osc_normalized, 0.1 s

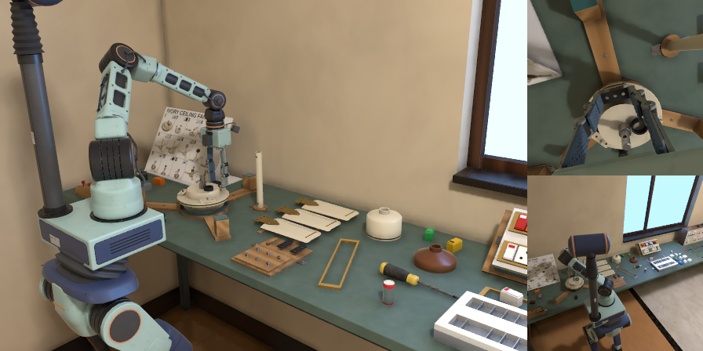R 530 157 101, 0 0 -100, 0 -100 0, 51. Base. Camera -651 -1167 689, 69 65 -31, 67 -74 -3

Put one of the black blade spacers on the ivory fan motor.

[0.000, 0.001, -0.013, -0.004, -0.013, -0.013, 0.31, 0.000, 0.000, 0.000]
